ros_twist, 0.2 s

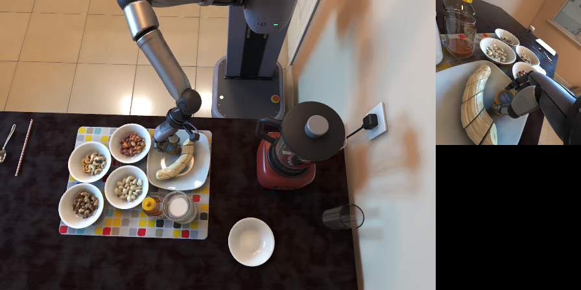R 533 -307 49, 30 11 -95, 22 -97 -4, 21, tips 12 16 104, 13 62 105, 5 38 53, -9 36 47. Camera 786 -143 915, -30 -1 -95, -3 100 0

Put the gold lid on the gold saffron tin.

twist: {linear: {x: -0.010, y: 0.008, z: -0.006}, angular: {x: 0.00, y: -0.17, z: 0.64}}
gripper: {position: 0.006}
thumb: {thumb_x: 0.000, thumb_y: 0.000, thumb_z: 0.000}
index: {index_x: 0.000, index_y: 0.000, index_z: 0.000}
middle: {middle_x: 0.000, middle_y: 0.000, middle_z: 0.000}
ring: {ring_x: 0.000, ring_y: 0.000, ring_z: 0.000}
